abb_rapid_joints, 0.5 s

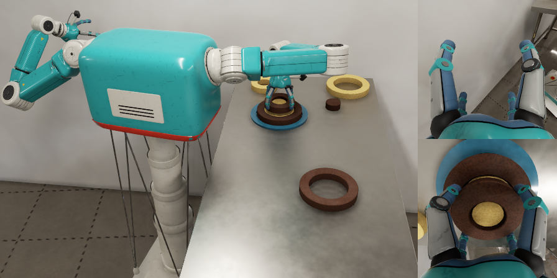R joints 47 83 -60 125 81 -77 -95, 345 -361 67, -1 0 -100, -85 53 1, 113, tips 0 -63 124, 63 0 124, 0 63 123, -63 0 124. L joints -25 52 63 140 -86 79 -73, 293 450 289, 79 -28 -55, -14 -95 29, 126, tips 0 73 123, 73 0 123, 0 -73 123, -73 0 123. Torso joints 496. Base. Camera -1159 -690 962, 75 33 -57, 35 -93 -7
T_ROB_R: MoveAbsJ [47.2,82.8,-60.3,125.0,80.8,-77.1,-94.6], vmax, fine, tool0;
T_ROB_R: g_MoveTo 112.8;
T_ROB_R: Set_thumb [0.0,-62.7,123.6];
T_ROB_R: Set_index [63.2,0.0,123.5];
T_ROB_R: Set_middle [0.0,63.5,123.5];
T_ROB_R: Set_ring [-62.7,0.0,123.8];
T_ROB_L: MoveAbsJ [-24.8,51.9,62.8,140.4,-85.7,78.8,-72.6], vmax, fine, tool0;
T_ROB_L: g_MoveTo 126.1;
T_ROB_L: Set_thumb [0.0,72.7,123.1];
T_ROB_L: Set_index [72.8,0.0,123.1];
T_ROB_L: Set_middle [0.0,-72.8,123.1];
T_ROB_L: Set_ring [-72.8,0.0,123.1];
Set_torso [496.4];
Set_base [0.0,0.0,0.0];

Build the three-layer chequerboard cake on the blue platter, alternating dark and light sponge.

T_ROB_R: MoveAbsJ [46.4,82.1,-60.8,124.4,79.6,-76.5,-94.6], vmax, fine, tool0;
T_ROB_R: g_MoveTo 98.1;
T_ROB_R: Set_thumb [-1.0,-51.7,125.6];
T_ROB_R: Set_index [39.2,5.0,125.5];
T_ROB_R: Set_middle [-3.0,36.5,125.5];
T_ROB_R: Set_ring [-38.7,5.0,124.8];
